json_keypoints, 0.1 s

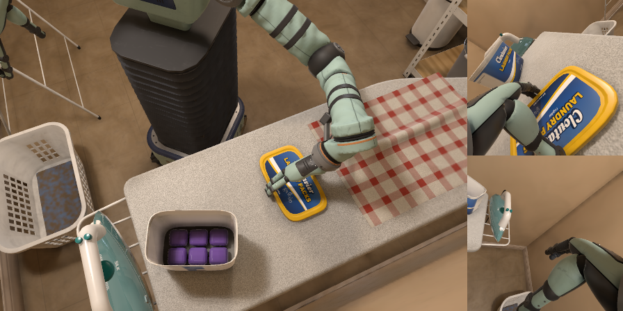R 467 1 1169, 0 0 -100, 100 0 0, 81, tips 13 -10 103, 18 89 104, 3 90 105. L 409 525 883, 0 0 -100, -70 71 0, 81, tips 13 24 96, 18 -102 96, 3 -103 97. Camera 712 513 1600, -40 -18 -90, -37 93 -2
{"right": {"points": [467.5, 1.7, 1288.8, 416.9, 1.5, 1169.0, 517.5, 1.5, 1168.7], "thumb": [12.6, -10.3, 103.3], "index": [17.8, 89.0, 104.3], "middle": [3.4, 89.6, 105.3]}, "left": {"points": [408.9, 525.0, 1003.4, 373.1, 561.2, 883.6, 443.9, 489.8, 883.1], "thumb": [12.7, 23.9, 95.5], "index": [17.8, -102.5, 96.0], "middle": [3.4, -102.6, 97.4]}}

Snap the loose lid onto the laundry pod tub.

{"right": {"points": [467.4, 1.7, 1288.8, 416.9, 1.6, 1168.9, 517.5, 1.7, 1168.7]}, "left": {"points": [408.8, 525.1, 1003.5, 373.0, 561.3, 883.8, 443.8, 489.9, 883.3], "thumb": [13.7, 3.9, 103.6], "index": [16.8, -87.5, 102.0], "middle": [3.4, -94.6, 99.4]}}
